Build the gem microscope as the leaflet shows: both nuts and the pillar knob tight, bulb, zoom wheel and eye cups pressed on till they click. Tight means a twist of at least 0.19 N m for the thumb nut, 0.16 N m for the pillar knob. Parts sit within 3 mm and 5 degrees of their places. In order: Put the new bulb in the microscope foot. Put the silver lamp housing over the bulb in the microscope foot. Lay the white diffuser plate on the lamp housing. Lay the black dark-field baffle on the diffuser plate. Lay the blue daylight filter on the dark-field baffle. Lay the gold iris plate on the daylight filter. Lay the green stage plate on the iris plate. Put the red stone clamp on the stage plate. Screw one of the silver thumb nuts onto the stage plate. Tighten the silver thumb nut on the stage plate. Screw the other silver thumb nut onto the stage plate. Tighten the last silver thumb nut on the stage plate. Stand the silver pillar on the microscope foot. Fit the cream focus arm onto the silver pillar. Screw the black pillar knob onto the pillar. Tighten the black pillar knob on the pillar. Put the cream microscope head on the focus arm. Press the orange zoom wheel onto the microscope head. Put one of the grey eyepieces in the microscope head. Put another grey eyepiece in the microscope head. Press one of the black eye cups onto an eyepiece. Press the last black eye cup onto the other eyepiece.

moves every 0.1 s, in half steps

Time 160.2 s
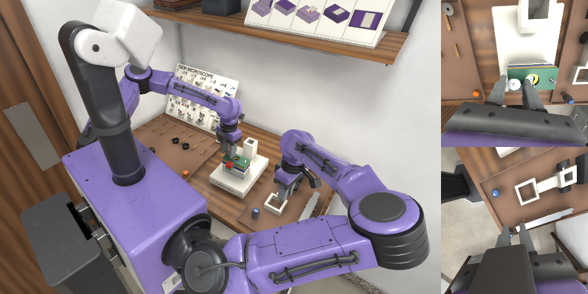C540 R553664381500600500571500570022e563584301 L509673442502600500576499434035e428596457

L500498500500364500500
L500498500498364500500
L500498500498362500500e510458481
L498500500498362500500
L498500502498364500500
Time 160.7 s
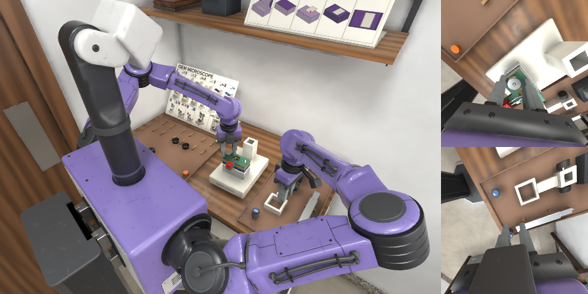C540 R553664381500600500572500570022e564584301 L509673442502600500599498513035e430587453

L498500500498364500500e513456472
L500498502500364500500
L500498500500364500500e517458468
L500498500500364500500
L500500500498378500500
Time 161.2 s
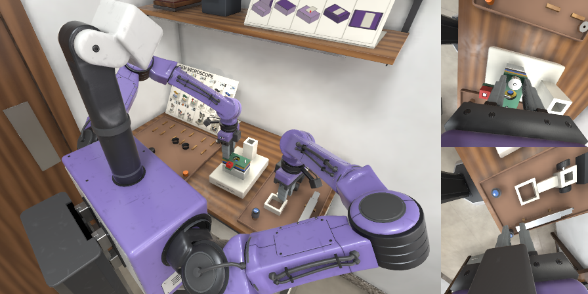C540 R553664381500600500571500570022e563584301 L509673442502600501540499591035e434578447

L500500502500446500500
L500500502500526500482
L500500500500592500500e481534530
L498500500500622500500
L498500500500634500500
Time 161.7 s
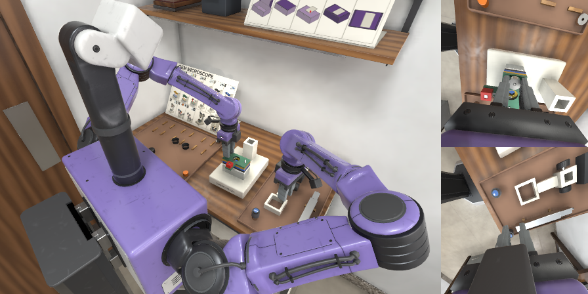C540 R553664381500600500571500570022e563584301 L509673442502600500563499577023e433579448

L498500500502638500500e480548534
L498500500502638500493
L500500500502638500500
L500500500502638500500e487546526
L500500500502638500500
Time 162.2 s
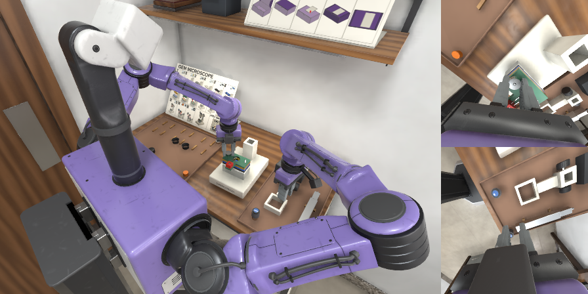C540 R553664381500600500571500570022e564584301 L509672442501600500600499495024e430588453

L500500500502638500500
L500500500502638500500e490544519
L500500500502638500500
L500500500502638500500
L502500500500638500500e493540513
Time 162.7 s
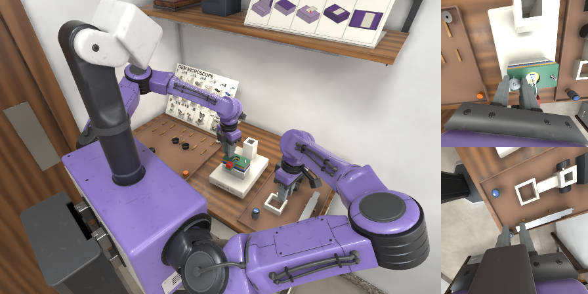C540 R553664381500600500571500570022e564584301 L508672442501600500555500417025e428596457

L502502500500638500500
L502502500500638500500
L500502500500632500500e491540511
L500500500500596500500
L500500500500556500500
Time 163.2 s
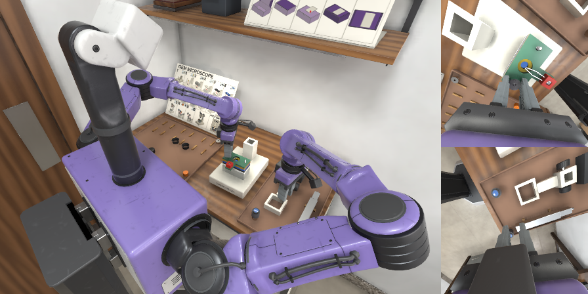C540 R553664381500600500571500570022e564584301 L509672443501600500475500403025e427603459

hold
hold
hold
hold
L500500500500516500500
L500500500500530500500
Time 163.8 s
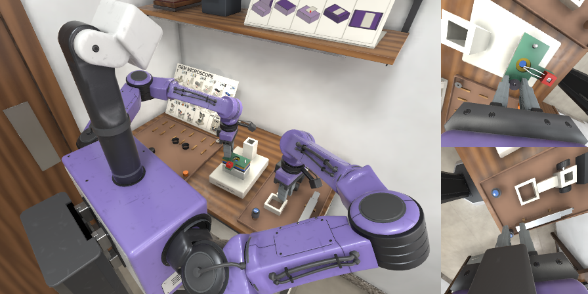C540 R553664381500600500572500570022e564584301 L509672443501600500469500405024e427604459

L500500500500530500500
hold
hold
hold
hold
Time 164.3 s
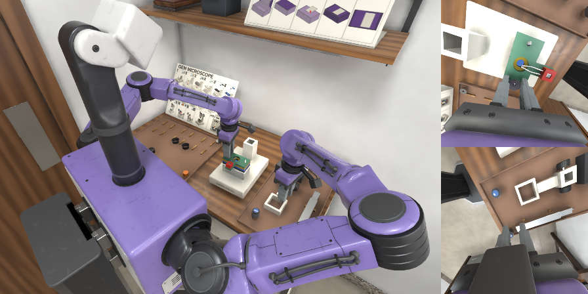C540 R553664381500600500571500570022e564584301 L509672443501600500457500410025e427605459

L498500500500502500515
L498500500500502500509
hold
hold
hold
L500492498
